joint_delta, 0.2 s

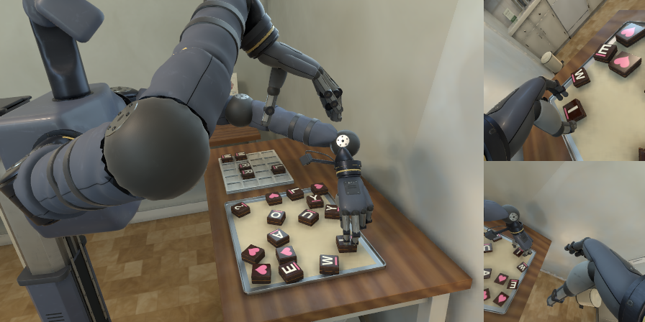R joints 115 42 -76 111 -96 99 -113, 489 -142 408, 0 0 -100, 100 0 0, 96, tips 15 -12 123, 21 106 124, 4 106 125, -13 107 122, -28 104 102. L joints 81 8 -98 46 126 -61 -71, 621 -18 52, 0 0 -100, 10 100 0, 53, tips 15 -13 124, 24 -81 125, 7 -81 125, -10 -40 66, -22 -39 59. Torso joints 719. Camera 374 -742 601, 1 91 -41, 99 -5 -10

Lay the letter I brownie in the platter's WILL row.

L483494504484495503486494t500496500i500502501m500502500r500500500l501500499
